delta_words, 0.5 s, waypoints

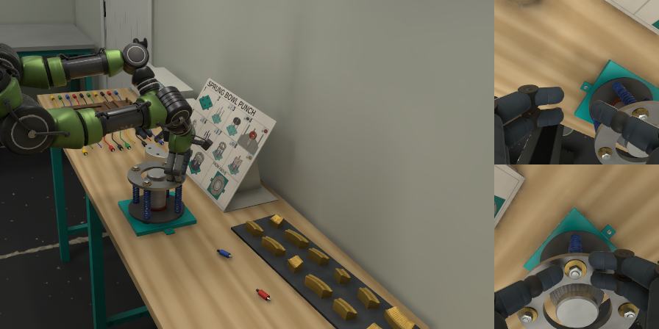R -124 650 1210, 0 100 -1, -22 -1 -97, 24, tips 0 -21 130, 12 20 131, -12 20 131. L -226 619 1373, 0 100 0, 80 0 -61, 24, tips 0 21 129, 12 -20 131, -12 -19 130. Base. Camera 783, 4 44 90, 100 -9 0

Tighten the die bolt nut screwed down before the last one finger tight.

R right 1 down 1 away 4 ccw 41 open 1t500499500i500500500m500500500 L right 0 open 1t500500500i500500500m500500500 B500500500
